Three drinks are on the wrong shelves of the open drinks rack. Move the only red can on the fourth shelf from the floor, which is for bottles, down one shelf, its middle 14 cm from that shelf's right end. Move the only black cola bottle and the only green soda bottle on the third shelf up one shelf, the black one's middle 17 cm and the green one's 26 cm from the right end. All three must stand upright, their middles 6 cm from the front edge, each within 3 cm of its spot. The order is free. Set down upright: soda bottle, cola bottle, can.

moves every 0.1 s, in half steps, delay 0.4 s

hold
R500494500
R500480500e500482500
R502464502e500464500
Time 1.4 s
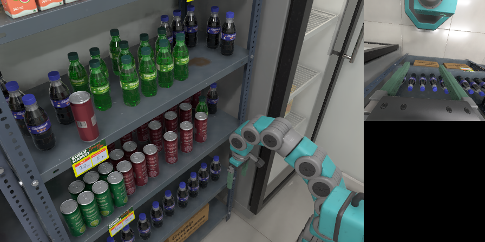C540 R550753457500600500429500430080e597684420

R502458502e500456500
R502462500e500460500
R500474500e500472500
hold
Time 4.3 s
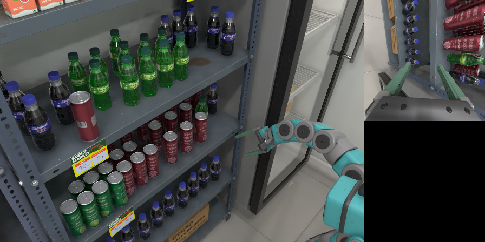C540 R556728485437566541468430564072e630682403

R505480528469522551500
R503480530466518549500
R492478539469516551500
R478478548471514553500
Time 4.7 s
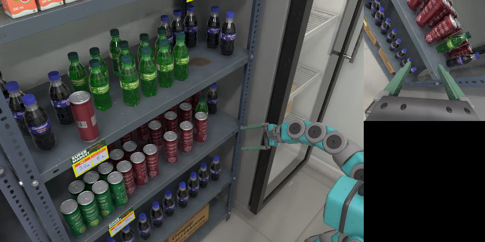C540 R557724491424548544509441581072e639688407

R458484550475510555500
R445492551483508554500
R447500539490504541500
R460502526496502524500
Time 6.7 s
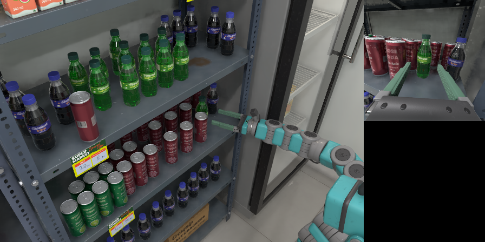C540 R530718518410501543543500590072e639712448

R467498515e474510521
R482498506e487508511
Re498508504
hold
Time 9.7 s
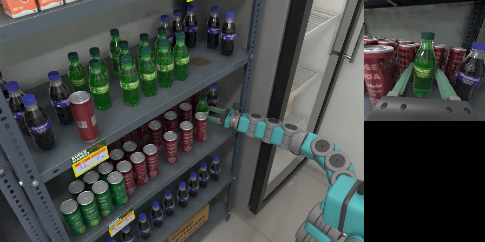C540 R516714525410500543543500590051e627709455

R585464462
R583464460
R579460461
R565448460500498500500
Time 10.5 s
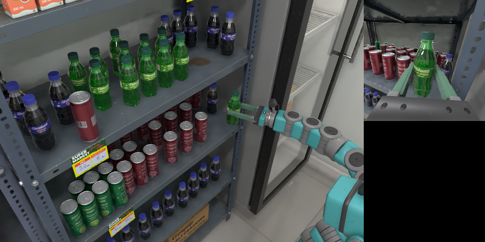C540 R549698509410500543543500590051e645696425

R476402476
R472402475500496502500
R472400475
R474404476502496504500
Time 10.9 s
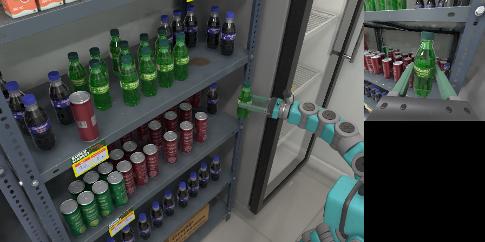C540 R553682501409501541541500591051e641687417

R473402472
R474402476502498504500
R472404475500496504500
R474406478500496504500
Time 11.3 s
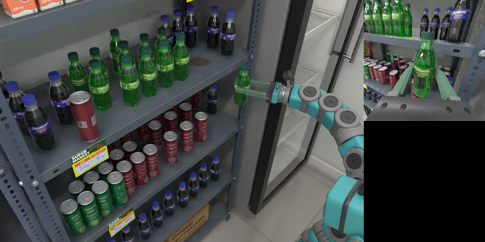C540 R546658495408502539539500592051e629675413

R476410478
R482430484502498504500
R489452489502496504500
R498474496
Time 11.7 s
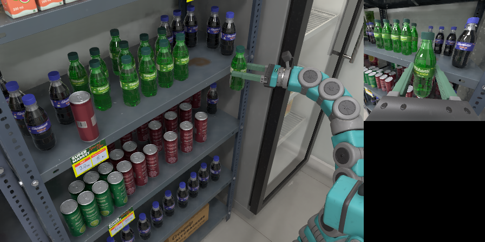C540 R540640490407501537537500593051e622670415

R500492502
hold
hold
hold
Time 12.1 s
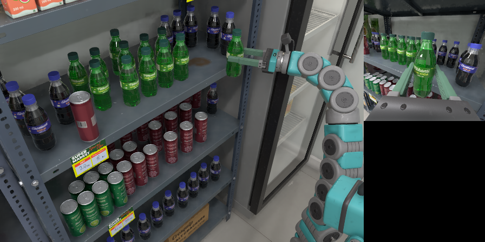C540 R536625486406501535535500594051e615668422

hold
hold
R502498502
hold
hold
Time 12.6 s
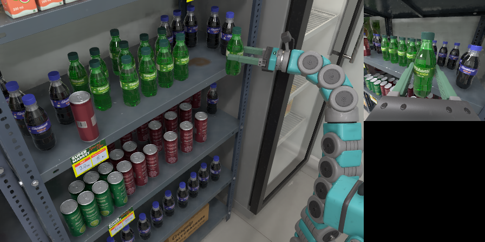C540 R536624486406500535535500594051e616668421

hold
R487500509500494500500
R470500519500486500500
R446502529500484502500
R429504535500484502500
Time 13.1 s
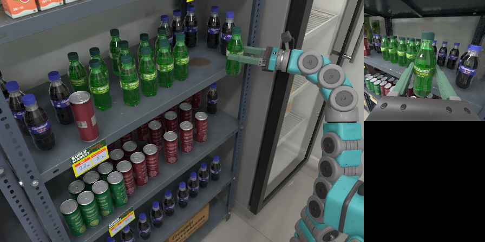C540 R536624486406500535535500594051e616668422

R418504528500488502500
R418504524
R429504515
R447506509
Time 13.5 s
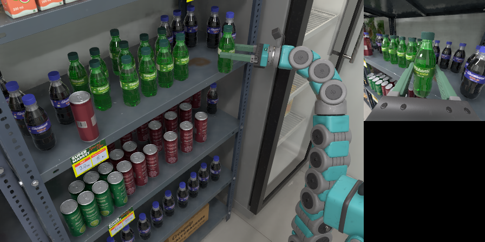C540 R525625491403501525525500597051e608671438

R470510507
R488514503
R500512500
R504504496500502498521
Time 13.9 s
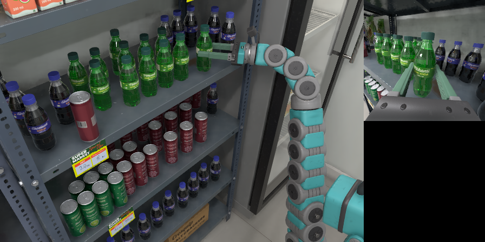C540 R509627495402500522522500598051e597674448

hold
hold
hold
hold
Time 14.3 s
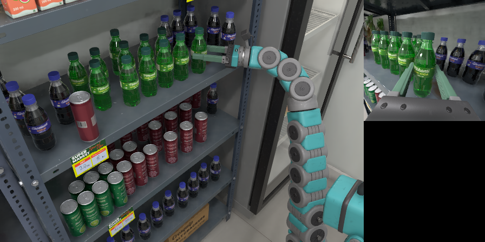C540 R507629496403500523523500597051e597673444

hold
hold
hold
hold
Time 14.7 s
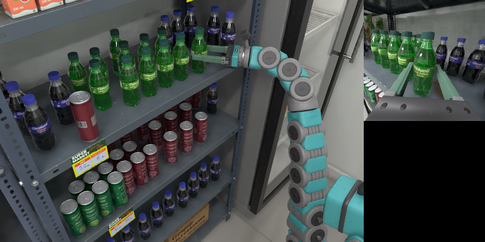C540 R507629496403500523523500597067e597673444

hold
hold
hold
R502496498
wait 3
R522498494
R543498488
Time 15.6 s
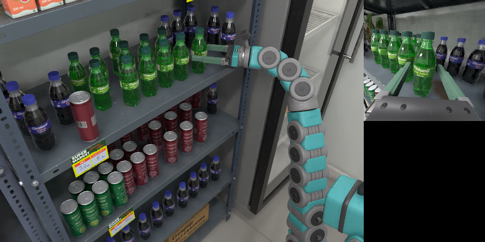C540 R507629496403500523523500597072e597673445

R571496481
R589500482500500500500
R598506479
R599516485500504498508
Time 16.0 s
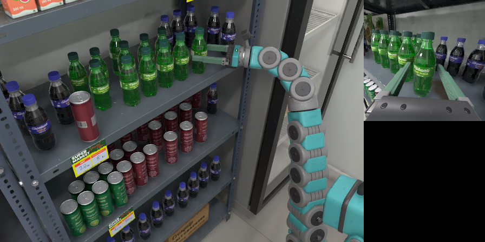C540 R508629496403500523523500597072e598673443

R588540498500512498500
R569566512498516498500
R548584518500520496500
R533594527500526496500
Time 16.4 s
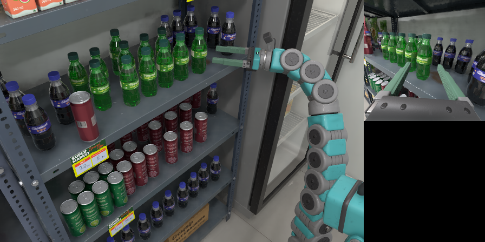C540 R529630491403499523523500597072e616671430

R523600528498530496500
R521600526498532496500
R518598522500536496500
R514592519500538496500
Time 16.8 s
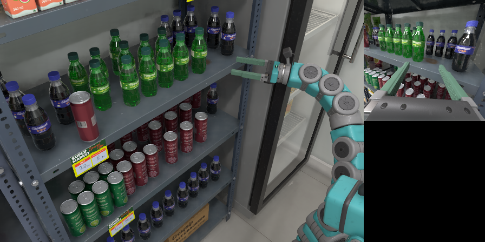C540 R542643493406498533533500594080e626673419

R511582513498538496500
R507578511498538498500
R505570508498540498500
R503568506496540498500
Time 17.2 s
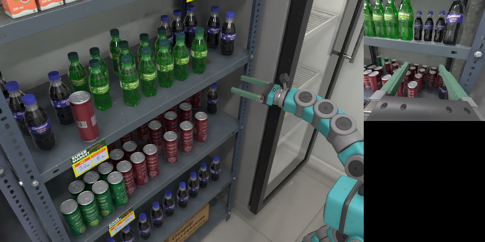C540 R546665498416498554554500584080e631679407

R504566504496540498500
R505566508498538498500
R500570518498536498500e444502507
R495572533498534498500e432502526
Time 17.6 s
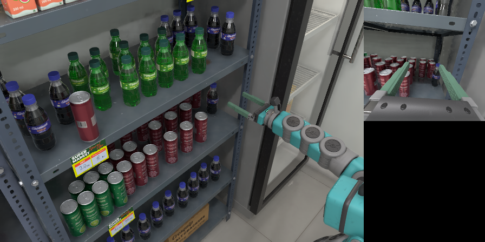C540 R548683500433499574574500567080e633686400

R485570556498526500500e435508560
R477564576498518500500
R474556585
R474550583
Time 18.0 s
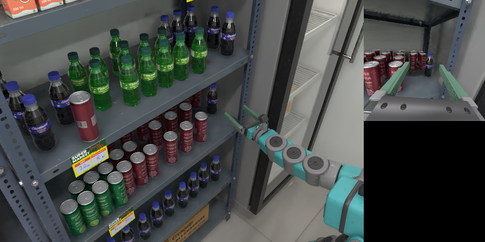C540 R548700501457499590590500543080e624689403

R482536566
R486524547e476514546
R494508525
hold
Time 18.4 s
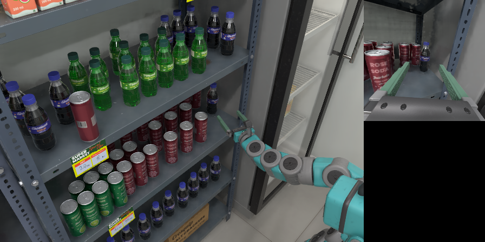C540 R543712514465501594594499535080e616692417

hold
hold
hold
R500500502
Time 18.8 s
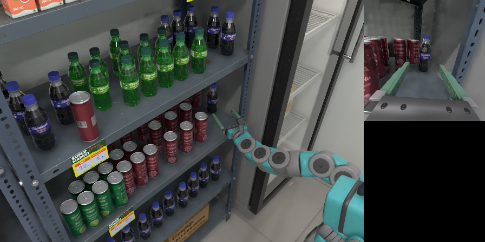C540 R540718524466500594594500534080e612696428

R498500504
hold
R500500500
hold
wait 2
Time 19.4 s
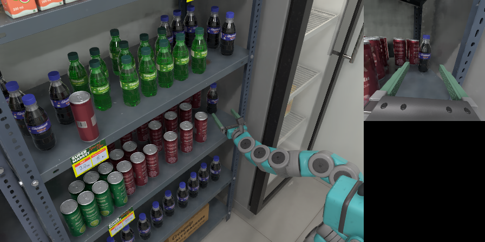C540 R540718525466500594594500534080e612696429

Re499496506
R502502500e499492512
Re501490514
R502500502e499488516
Re500486518
R500500500500500500500e498484518
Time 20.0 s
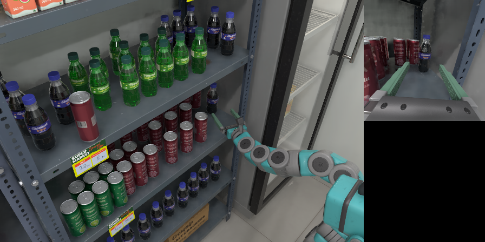C540 R540718525466500594594500534080e612695430

Re497482516
Re497484514
Re499488512
R500498500
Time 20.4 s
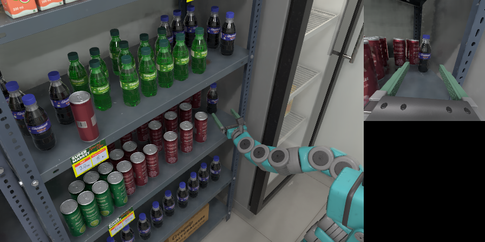C540 R540718525466500594594500534080e612692433

Re498494504
hold
hold
hold
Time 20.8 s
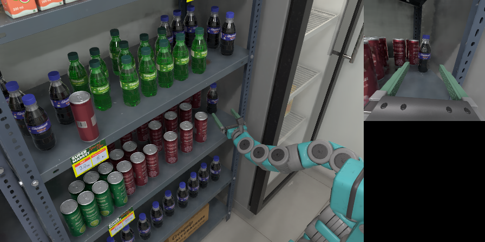C540 R540718525466500594594500534080e612689436

hold
R497500514
R491500529
R486500545
R483498556
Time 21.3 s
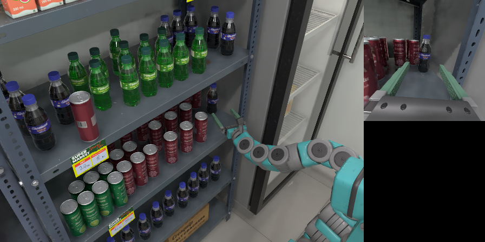C540 R540718525466500594594500534080e612689436

R483496558e473504537
R483498554
R485496552
R485496552
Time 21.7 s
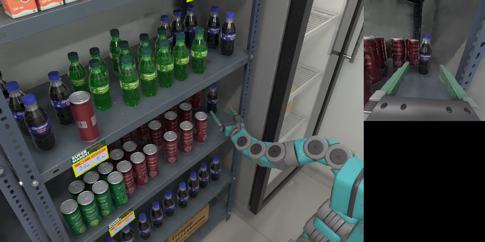C540 R537719533466501594594500534080e608690443

R483496552
R485496552
R488498541
R491494531
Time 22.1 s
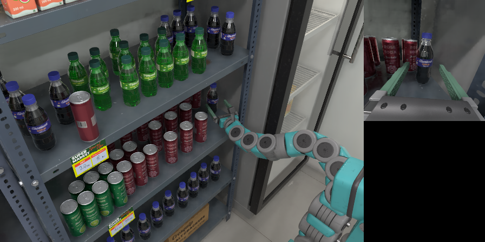C540 R533719545466501594594500534080e603692451

R496496516e485500509
hold
hold
R502498500500500500460
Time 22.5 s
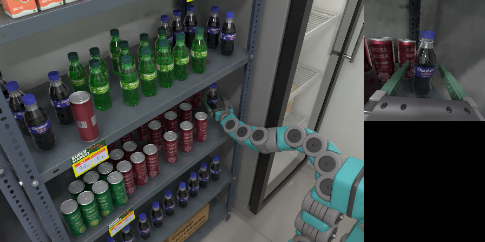C540 R529718555466500594594500534080e598693458

R502498500500500500460
R502498500500502500460
R502498498500502500460
R502498498500500500460
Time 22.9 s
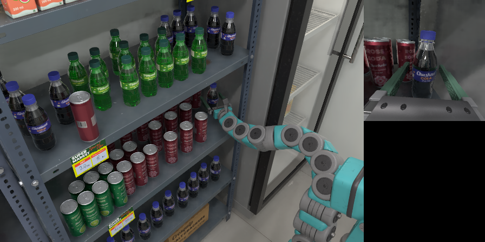C540 R528718557466500594594500534080e597693458

R502498500500500500460
R502498500500500500460
R500498500500500500490
R502498500500500500490
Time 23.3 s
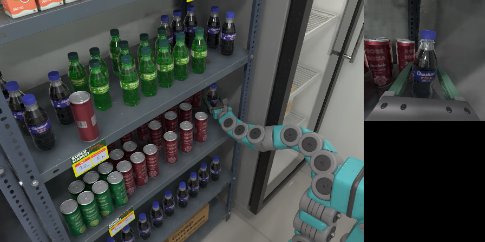C540 R528718557467500594594500533053e597693457

R502498498500500500490
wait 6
R502498498
hold
R502496498
hold
hold
R503482494
R507468485
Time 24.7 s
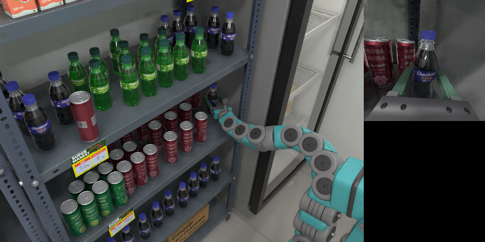C540 R529718557467501594594500533052e597693457

R515464462502498502500
R523468440
R527468423500496500500e538470436
R528468415e539466426
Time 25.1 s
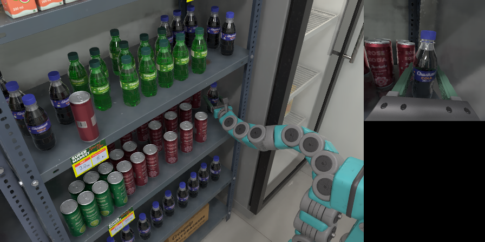C540 R529716556467501594594500533052e597692457

R530468411e541472422
R530470413500496500500e541474420
R530470413500494500500
R531472419498492500500
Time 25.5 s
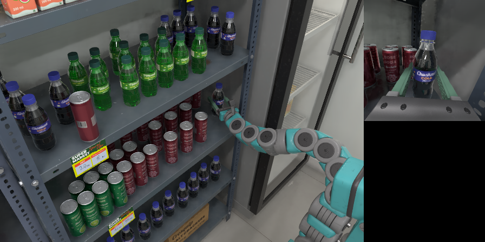C540 R535709539465500594594500535052e606685442

R526474435498486500500
R520480452500478500500
R514486461500470500500
R517486466500466500500
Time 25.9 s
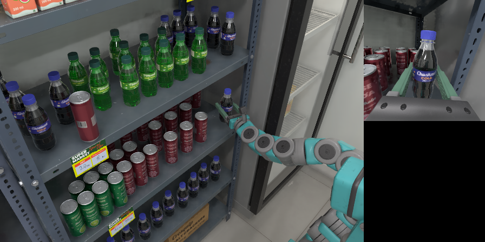C540 R541703520461500592592500539052e616681425

R519482466500462500500
R519478468500462500500
R520468472500464500500
R520456478502464500500
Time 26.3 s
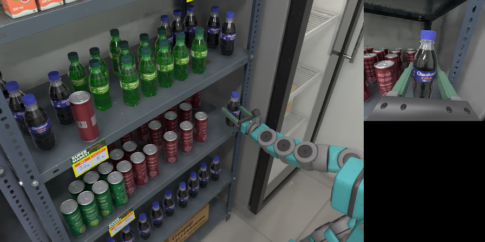C540 R545700511444500583583500556052e633686420

R519432488502468502500
R518412500500474502500
R513400509500482502500
R507396509502488502500e494452517
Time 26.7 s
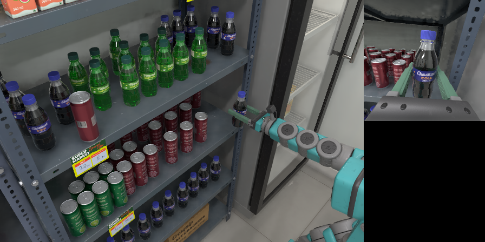C540 R549694504424501565565500576052e648693419

R500394504502494502500e485450509
R496394498e476446496
R489394493502504504500e464442481
R481400486502506504500
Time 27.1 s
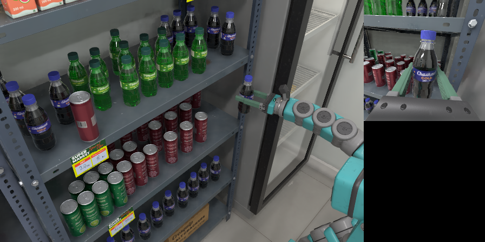C540 R551673505415502552552500585052e650683422

R476400482502512502500
R472404479500518502500
R469408473500520502500
R471414473502518502500
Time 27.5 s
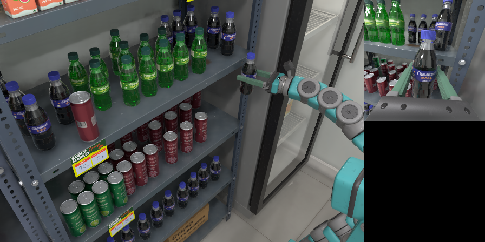C540 R549650503415501553553500585053e641669419

R478432478502514502500
R485456487502510502500
R493478495
R498494500
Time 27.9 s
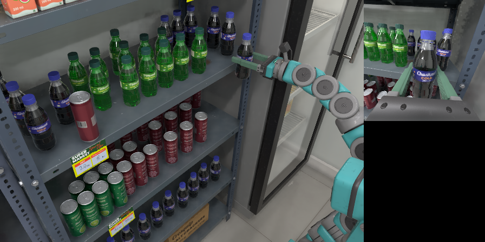C540 R544632499423501563563500577053e628659409

hold
R502500502
hold
hold
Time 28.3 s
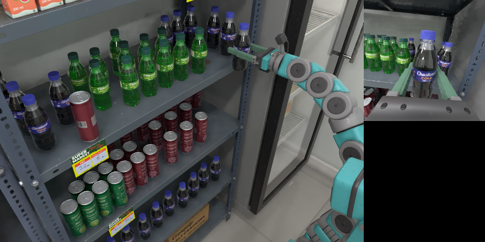C540 R540624496427500568568500573052e618655402

hold
R500500504
hold
R502500502
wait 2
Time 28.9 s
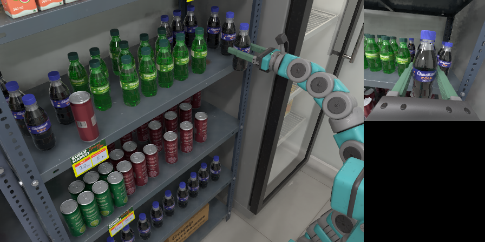C540 R540624496427500568568500573053e618655403

R487500513
R472502527
R456504542
R446502551
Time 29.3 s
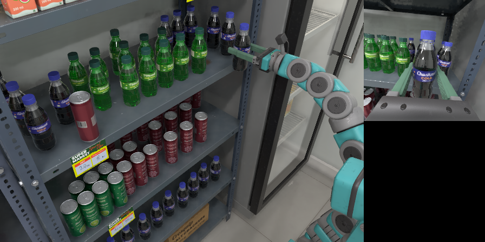C540 R541624496427500568568500573053e618655403

R441502558
R443502554
R456506542
R471508531
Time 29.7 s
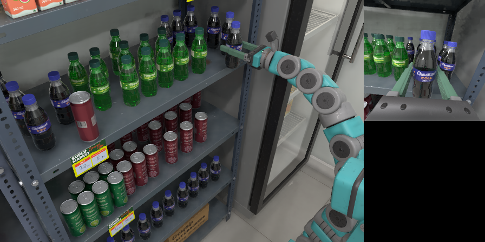C540 R531625505427501568568500573052e610654411

R487508513
R496512504
R502508498
R502504498500500500515
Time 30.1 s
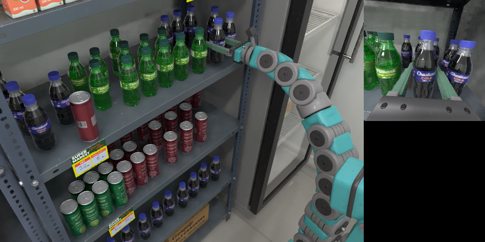C540 R521627515427501568568500573053e601655421

R502502500
hold
hold
hold
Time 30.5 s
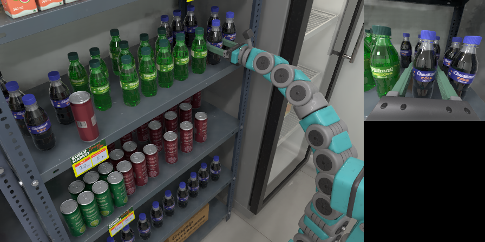C540 R520629515427500568568500573053e601656421

hold
hold
hold
hold
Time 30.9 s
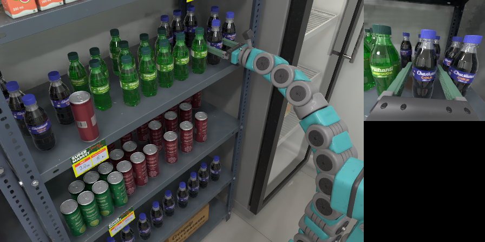C540 R520629515427500568568500573068e601656421

R502498500
R502496500
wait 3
R517500486
R535500471
R555496449
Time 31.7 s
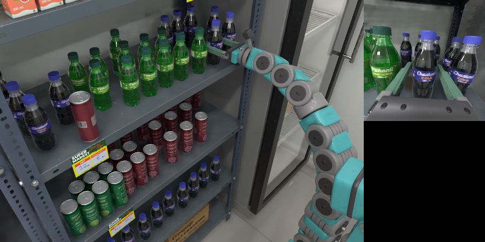C540 R520629515427500568568500573068e601656421

R568496433498500500512
R565498422498498500500
R546498415498494498500
R506498413498488498500
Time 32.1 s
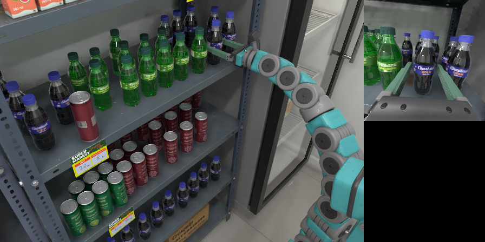C540 R525629511426500568568500574068e605656418

R466502413498480498500
R438502415500476498500e507500487
R424500419500476498500e496498498
R416502419498474498500e486498503
